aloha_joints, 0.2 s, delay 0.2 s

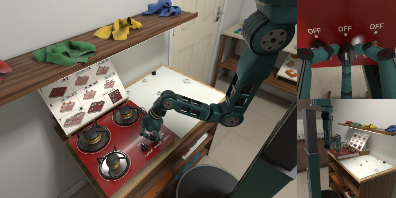R joints -38 -3 115 11 -73 165, 337 224 109, 0 0 -100, -59 -80 0, 29, tips 0 -23 152, 20 11 152, -20 11 152. Torso joints 783. Base. Camera -42 585 834, 55 -50 -67, -71 -70 -6
[-0.659, -0.053, 2.007, 0.185, -1.281, 2.876, 0.20, 0.000, -0.023, 0.152, 0.020, 0.011, 0.152, -0.020, 0.011, 0.152, 0.783, 0.000, 0.000, 0.000]

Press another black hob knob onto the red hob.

[-0.658, -0.059, 1.970, 0.190, -1.239, 2.865, 0.10, 0.000, -0.013, 0.148, 0.006, 0.004, 0.146, -0.008, 0.004, 0.146, 0.783, 0.000, 0.000, 0.000]
